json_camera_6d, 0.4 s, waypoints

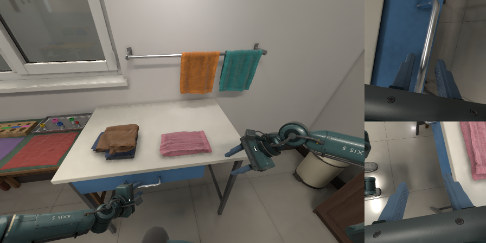R 176 148 509, -60 55 58, -14 -79 60, 56. L -196 305 652, 26 1 97, 10 99 -4, 33. Base. Camera 1338, 0 -80 -60
{"right": {"position": [0.176, 0.148, 0.509], "rotation": [-0.791, -0.277, -0.545, -0.141, -0.785, 0.603], "gripper": 0.056}, "left": {"position": [-0.196, 0.305, 0.652], "rotation": [0.961, -0.103, -0.257, 0.096, 0.995, -0.039], "gripper": 0.033}, "base": [0.000, 0.000, 0.000]}

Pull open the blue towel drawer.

{"right": {"position": [0.176, 0.148, 0.509], "rotation": [-0.791, -0.277, -0.545, -0.141, -0.785, 0.603], "gripper": 0.056}, "left": {"position": [-0.197, 0.306, 0.672], "rotation": [0.961, -0.103, -0.257, 0.096, 0.995, -0.038], "gripper": 0.033}, "base": [0.000, 0.000, 0.000]}
